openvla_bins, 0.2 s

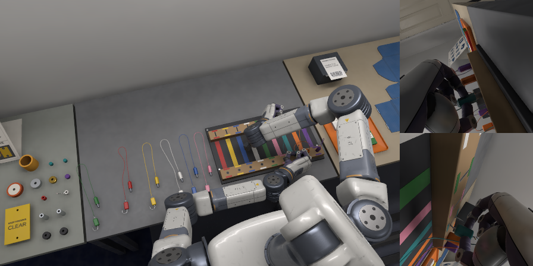R 345 -65 1238, 90 1 43, -25 -80 55, 4, tips 18 34 106, 20 60 108, 7 45 64, -10 43 57, -22 42 51. L 375 69 1173, 11 -68 73, -99 -6 9, 1, tips 17 -34 106, 19 -57 107, 7 -44 67, -10 -42 59, -21 -40 54. Base. Camera 1936, 0 -45 -89

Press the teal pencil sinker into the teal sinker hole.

128 128 128 128 128 128 1 129 131 125 129 125 125 128 128 128 128 128 128 128 128 128 128 128 128 128 128 128 0 128 126 127 129 130 127 128 128 126 128 128 127 128 128 127 128 128 128
